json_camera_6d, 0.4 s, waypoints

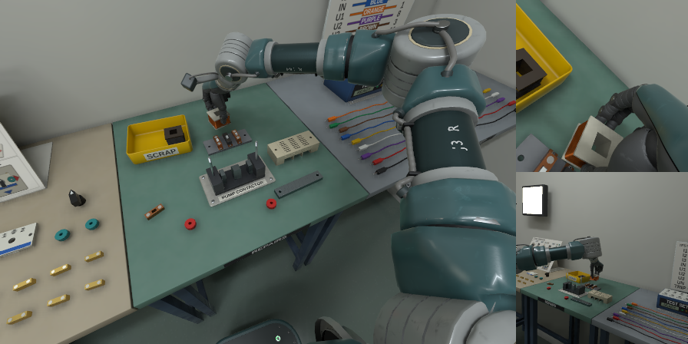R -117 -169 648, 0 61 79, -58 -65 50, 42, tips 15 18 125, 24 74 125, 7 74 125, -10 41 57, -21 40 52. Base. Camera 483, 0 -62 -79
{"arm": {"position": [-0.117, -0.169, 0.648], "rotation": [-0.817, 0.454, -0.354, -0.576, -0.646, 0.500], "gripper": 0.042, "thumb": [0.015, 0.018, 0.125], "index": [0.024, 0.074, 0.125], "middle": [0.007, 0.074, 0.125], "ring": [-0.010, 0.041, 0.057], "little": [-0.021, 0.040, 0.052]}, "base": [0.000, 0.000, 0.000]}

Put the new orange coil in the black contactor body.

{"arm": {"position": [-0.084, -0.105, 0.573], "rotation": [-0.869, 0.391, -0.305, -0.496, -0.680, 0.541], "gripper": 0.027, "thumb": [0.016, 0.038, 0.120], "index": [0.023, 0.064, 0.123], "middle": [0.006, 0.064, 0.122], "ring": [-0.010, 0.043, 0.056], "little": [-0.021, 0.041, 0.052]}, "base": [0.000, 0.000, 0.000]}
